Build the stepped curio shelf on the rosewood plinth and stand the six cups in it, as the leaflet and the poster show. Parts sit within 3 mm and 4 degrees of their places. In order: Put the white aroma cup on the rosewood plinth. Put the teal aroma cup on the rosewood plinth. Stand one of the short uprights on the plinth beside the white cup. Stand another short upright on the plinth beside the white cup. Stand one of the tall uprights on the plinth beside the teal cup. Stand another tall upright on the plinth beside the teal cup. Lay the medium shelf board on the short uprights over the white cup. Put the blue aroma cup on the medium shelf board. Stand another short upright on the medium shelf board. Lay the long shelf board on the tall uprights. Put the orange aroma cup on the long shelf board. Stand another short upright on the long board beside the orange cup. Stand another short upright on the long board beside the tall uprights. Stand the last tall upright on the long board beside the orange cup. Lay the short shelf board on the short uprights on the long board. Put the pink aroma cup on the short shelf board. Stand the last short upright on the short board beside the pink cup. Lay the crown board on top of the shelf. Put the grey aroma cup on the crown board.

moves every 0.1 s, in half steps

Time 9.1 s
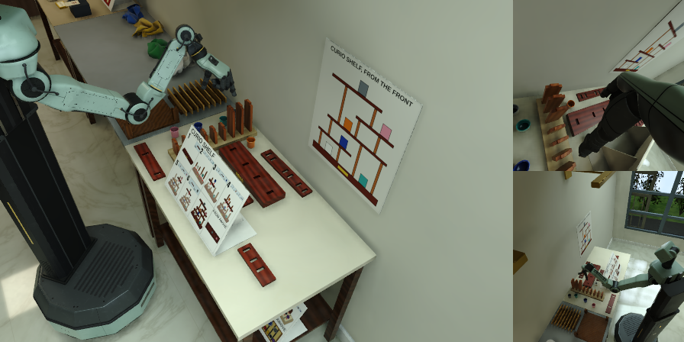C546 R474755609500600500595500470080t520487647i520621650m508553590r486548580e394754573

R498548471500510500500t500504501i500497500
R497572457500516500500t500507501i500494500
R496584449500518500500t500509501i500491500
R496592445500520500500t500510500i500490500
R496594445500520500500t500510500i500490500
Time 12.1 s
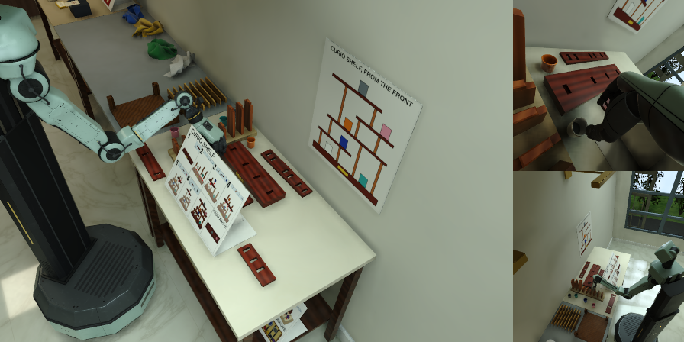C546 R468813581500600499587500451034t520519649i520593650m508552590r486548580e371781547

R482492528502464500500t500499500
R482498524500466500500t500497500m500500501r500500501
R487504520500472500500
R490514515502480500500
R493518509502488500500
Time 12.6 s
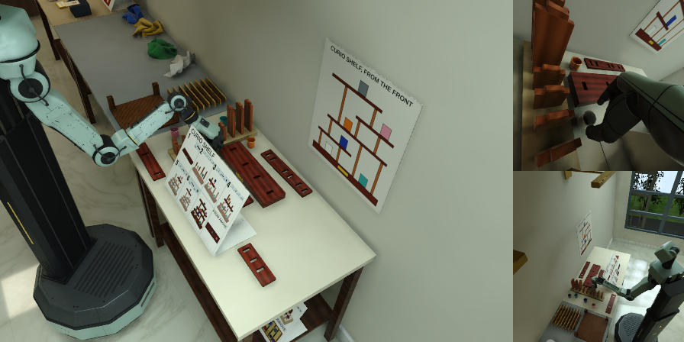C546 R464814587500600500598500479035t520519648i520593650m508552590r486548580e365783544

R497512504
hold
hold
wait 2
R500522498t500504500i500496499
R500544498500498500500t500507500i500493499
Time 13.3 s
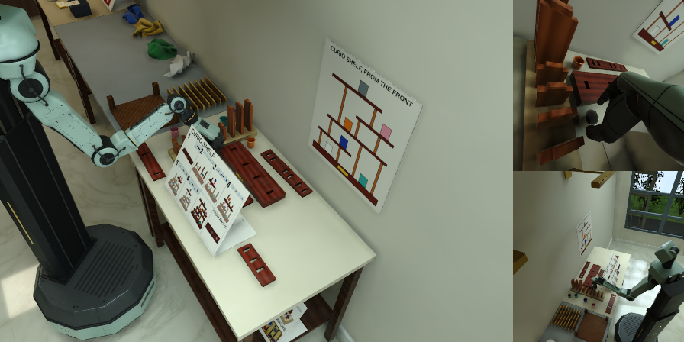C546 R464817588500600500598500480034t520519648i520593650m508552590r486548580e364784544

R498546500t500510500i500490500
R500534500t500511500i501490500
R500518500t500510500i501490500
Rt500505500i501494500
Rt500501499i500497499m500500499r500500499
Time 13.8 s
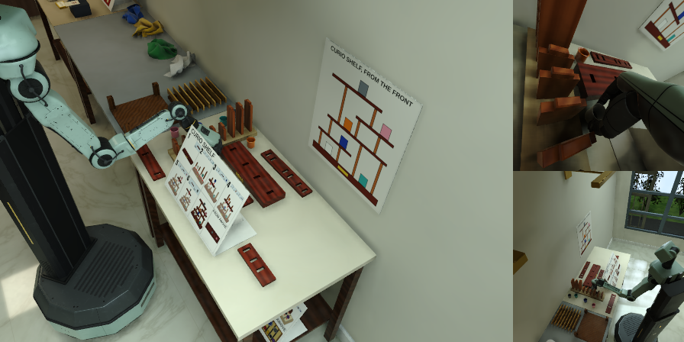C546 R464824587500600500598500481019t520530649i520583650m508552590r486548580e363785542

Rt501506498i501492498m500500496r500500496
Rt501510497i501489497
Rm500500496r500500496
Rt501512498i501488498m500500496r500500497
R500500500m500500496r500500497
